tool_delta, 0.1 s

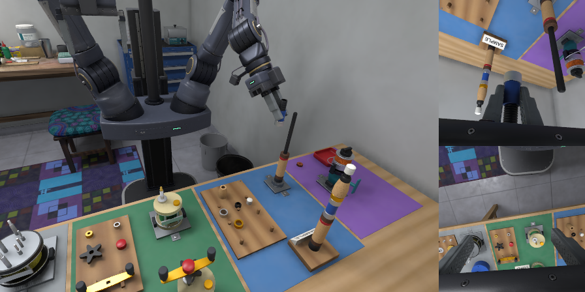R -291 141 622, 0 100 0, 93 0 36, 110. L 182 275 581, 49 76 -42, 65 0 76, 21. Base. Camera 583, 3 56 83, 100 -6 0

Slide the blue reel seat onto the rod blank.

R500500500 L483544485494500493479 B500500500
